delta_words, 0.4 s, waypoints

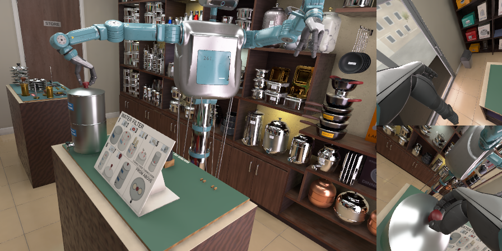R -504 254 1250, 0 100 0, 89 0 45, 25, tips 15 24 124, 24 64 125, 6 65 125. L 430 24 931, -18 98 -5, -10 3 99, 72, tips 15 13 123, 15 -106 124, 6 -44 75. Base. Camera 632, 2 34 94, 100 -7 0

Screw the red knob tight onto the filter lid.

R down 4 near 1 cw 56 close 15t505528492i498486495m500489496 L left 1 close 1t500500500i500500500m500500500 B500500500
